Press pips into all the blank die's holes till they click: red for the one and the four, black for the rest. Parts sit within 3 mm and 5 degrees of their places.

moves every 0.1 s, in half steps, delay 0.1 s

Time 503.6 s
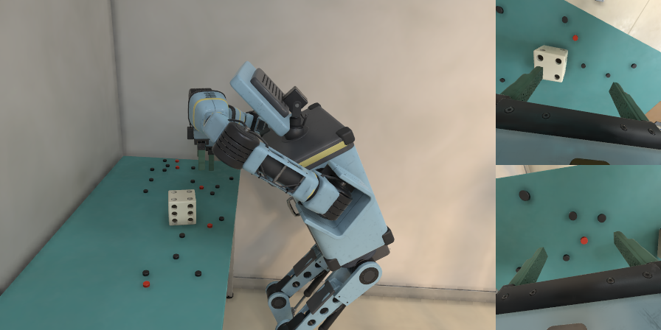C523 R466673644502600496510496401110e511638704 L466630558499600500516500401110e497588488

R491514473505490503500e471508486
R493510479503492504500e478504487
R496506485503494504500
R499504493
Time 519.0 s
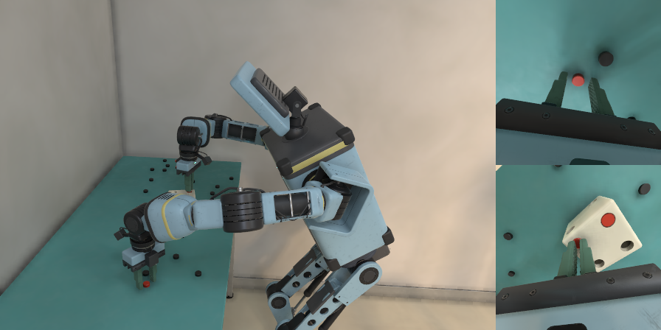C523 R451673585501600502469502405007e468630658 L436695480500600500563500578036e503616452

R500522500
R502524501
hold
R502526501
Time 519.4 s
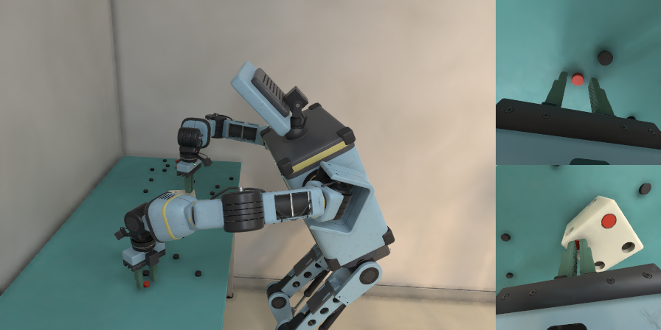C523 R451674585500600501469501405007e468630658 L436695480500600500563500578036e503616453

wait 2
R502508501 L497496501
R499494506 L497492501
R489484539501504498500 L498486499
R479478579500510500529 L501482498
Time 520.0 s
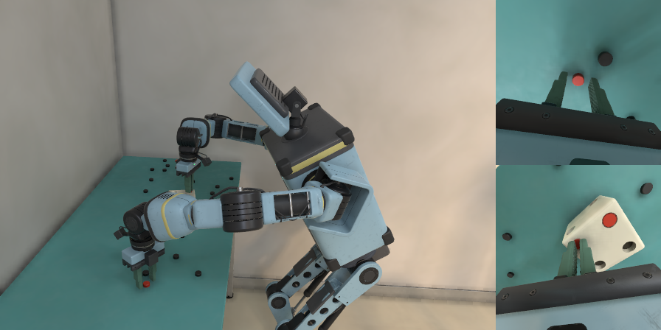C523 R450672588502600501468502405007e469629661 L435694480500600500563500578036e504616452

R473486598499514502500 L501480503
R472494602500514500500 L499482502
R470500601500512500500 L498488499
R469502598500514500500e545498562 L500494500
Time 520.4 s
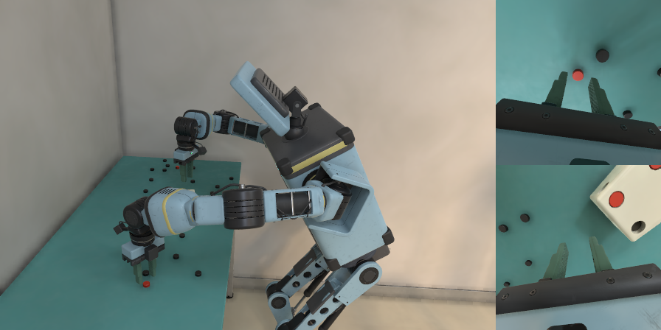C523 R444671611501600501459501409036e479630677 L435690480500600500563500578036e504614452

R470504601500514500500e546496556
R470506601500514500500
R470510601502514501500
R471514599502512501500
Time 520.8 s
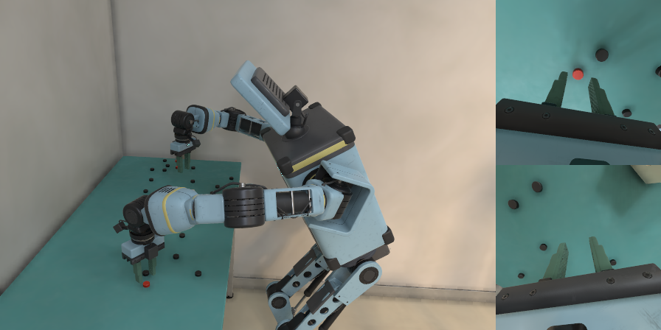C523 R438672634501600501449501414036e488630689 L436690480500600500563500578036e504614452

R471514599499512502500
R471514599499514502500 L500498500
R471518599500514500500
R471522599500514500500
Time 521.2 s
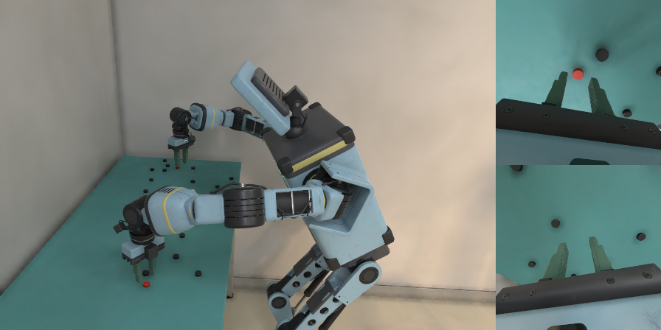C523 R431676656501600500440501420036e496632695 L436690480500600500563500578036e504613452

R469524598502514501500
R469528598502514501500
R471532595499512502500
R472536593499514502500e501500503
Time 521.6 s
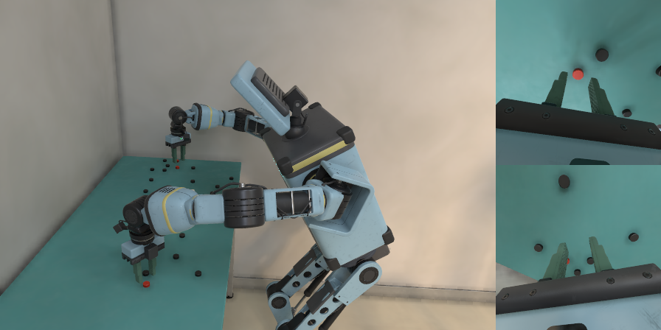C523 R425682678501600500433500426036e499634697 L436690480500600500563500578036e504613452

R473540585502514501500
R478540572501510503500
R485534548499508502500
R490526529
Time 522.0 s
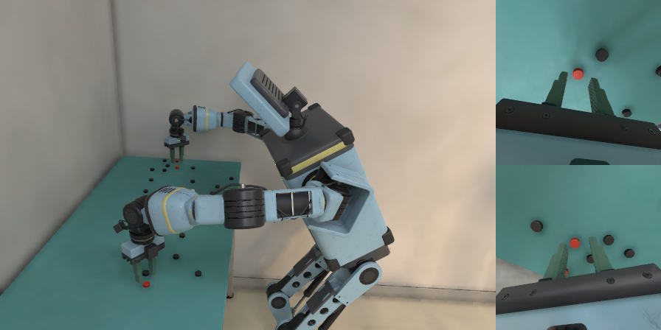C523 R421690694500600499426500432036e498635697 L436690480500600500563500578036e504614452

R495512511502502501500
hold
hold
R500500500
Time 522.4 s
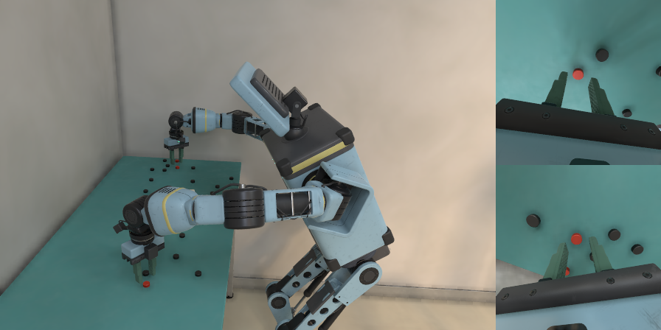C523 R420692696500600500426500433036e497635696 L436690480500600500563500578036e504614452

L500504500
L500516500
L501528498
L501528498
L500520500
